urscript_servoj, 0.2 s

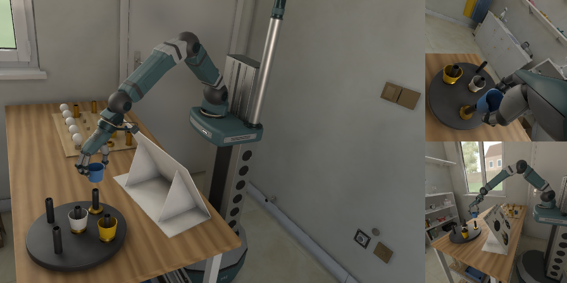R joints -23 40 84 18 0, 674 278 192, 0 0 -100, 92 39 0, 47, tips 15 13 125, 21 75 126, 4 74 125. Torso joints 614. Base. Camera 869 1206 796, -51 -74 -44, -85 50 14
servoj([-0.4027, 0.7031, 1.4736, 0.3228, -0.0033])
rq_move(131)
set_thumb([0.015, 0.013, 0.125])
set_index([0.021, 0.075, 0.126])
set_middle([0.004, 0.074, 0.125])
set_torso([0.614])
set_base([0.000, 0.000, 0.0000])

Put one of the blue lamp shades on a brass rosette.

servoj([-0.4142, 0.7219, 1.4602, 0.3099, 0.0028])
rq_move(169)
set_thumb([0.016, 0.030, 0.122])
set_index([0.020, 0.064, 0.124])
set_middle([0.004, 0.068, 0.124])
set_base([0.000, 0.000, -0.0002])
